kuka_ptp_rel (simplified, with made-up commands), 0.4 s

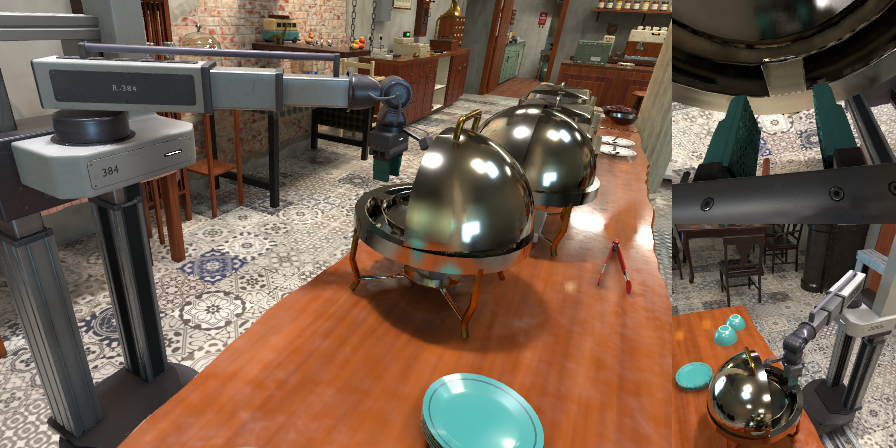R joints -36 124 120 0 -90 39, 574 375 1039, 0 0 -100, -6 -100 0, 42. Torso joints 752. Camera 955 -533 1375, -44 78 -44, 86 51 5

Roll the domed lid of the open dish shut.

PTP_REL {A1 -0.85, A2 -5.2, A3 -5.1, A4 -4.74, A5 5.33, A6 -7.75}
